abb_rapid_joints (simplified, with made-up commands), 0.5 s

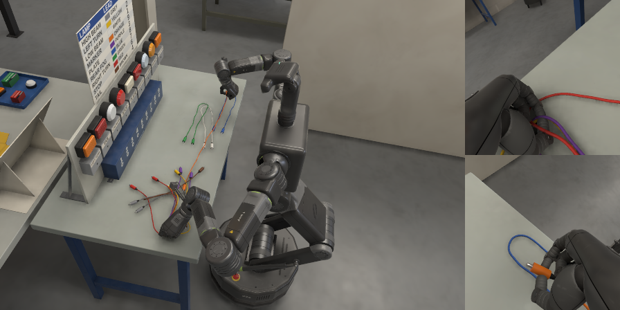R joints 93 86 -96 113 -100 104 18, 326 -501 55, 38 -15 -91, -91 -25 -34, 2, tips 18 35 105, 19 57 107, 6 46 63, -10 43 56, -22 43 51. L joints 65 73 -89 134 -152 91 -41, 386 344 -6, 29 -12 -95, -40 -92 0, 0, tips 19 -38 104, 20 -50 106, 6 -45 62, -10 -43 56, -22 -42 51. Torso joints 279. Base. Camera 71 1073 1299, 8 -68 -73, -98 -20 8
T_ROB_R: MoveAbsJ [93.1,85.8,-96.4,112.7,-100.1,104.3,18.1], v10, fine, tool0;
T_ROB_R: g_MoveTo 1.5;
T_ROB_R: Set_thumb [17.7,34.6,105.5];
T_ROB_R: Set_index [18.5,56.8,107.3];
T_ROB_R: Set_middle [6.3,45.5,62.7];
T_ROB_R: Set_ring [-10.0,43.2,55.6];
T_ROB_R: Set_little [-22.1,42.5,50.5];
T_ROB_L: MoveAbsJ [65.3,73.4,-88.6,133.6,-152.2,91.0,-41.0], v10, fine, tool0;
T_ROB_L: g_MoveTo 0.0;
T_ROB_L: Set_thumb [18.6,-37.6,104.1];
T_ROB_L: Set_index [19.6,-50.2,105.5];
T_ROB_L: Set_middle [6.4,-44.7,62.4];
T_ROB_L: Set_ring [-10.2,-43.1,56.1];
T_ROB_L: Set_little [-21.9,-41.8,50.9];
Set_torso [279.5];
Set_base [0.0,0.0,0.0];

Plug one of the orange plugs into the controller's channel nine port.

T_ROB_R: MoveAbsJ [93.0,86.1,-96.2,112.0,-100.9,104.2,17.1], v20, fine, tool0;
T_ROB_R: g_MoveTo 0.0;
T_ROB_R: Set_thumb [19.8,41.6,102.5];
T_ROB_R: Set_index [20.5,48.8,103.3];
T_ROB_R: Set_middle [6.3,45.5,61.9];
T_ROB_R: Set_ring [-10.3,42.6,55.4];
T_ROB_R: Set_little [-21.4,41.8,51.0];
T_ROB_L: MoveAbsJ [65.1,73.7,-88.8,133.4,-152.3,90.5,-41.2], v10, fine, tool0;
T_ROB_L: Set_thumb [20.7,-59.5,91.0];
T_ROB_L: Set_index [24.4,-30.8,90.6];
T_ROB_L: Set_middle [6.4,-44.7,62.9];
T_ROB_L: Set_ring [-10.5,-43.0,55.8];
T_ROB_L: Set_little [-21.5,-41.8,50.9];
Set_base [-0.1,0.1,0.0];
